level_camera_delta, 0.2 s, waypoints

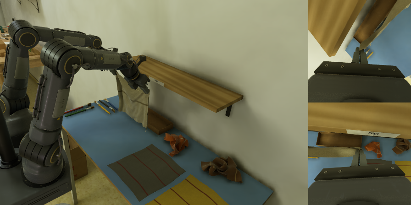R -12 483 1003, 46 79 41, 75 -10 -65, 2. L -197 481 1216, 41 84 36, -21 47 -86, 2. Base. Camera 784, 3 48 88, 100 -6 0

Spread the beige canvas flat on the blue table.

R474545477494500506498 L474545477499500501499 B501500500
